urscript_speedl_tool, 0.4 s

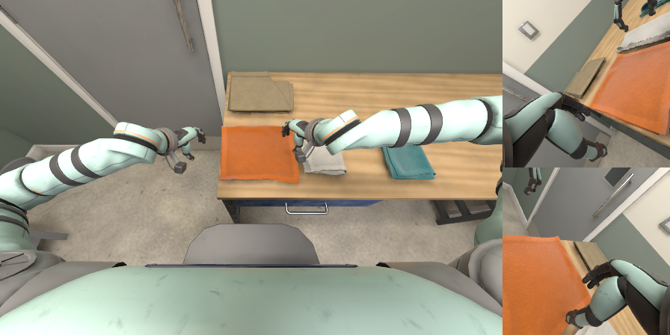R 127 433 307, -4 100 8, -39 -9 92, 49, tips 12 8 105, 18 70 106, 3 70 105. L -164 440 284, 5 100 8, -39 10 -92, 50, tips 12 -8 105, 18 -70 106, 3 -71 105. Base. Head 0 57. Camera 1377, 1 89 45, 100 -1 0

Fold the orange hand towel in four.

speedl(in_tool([-0.008, -0.014, -0.004, -0.02, 0.01, 0.00]), a=5) # right
rq_move(97) # right
set_thumb([0.000, 0.000, 0.000]) # right
set_index([0.000, 0.000, 0.000]) # right
set_middle([0.000, 0.000, 0.000]) # right
speedl(in_tool([0.016, 0.003, -0.007, 0.01, -0.02, 0.00]), a=5) # left
rq_move(96) # left
set_thumb([0.000, 0.000, 0.000]) # left
set_index([0.000, 0.000, 0.000]) # left
set_middle([0.000, 0.000, 0.000]) # left
set_base([-0.004, -0.004, -0.001])
set_head([0.00, 0.00])
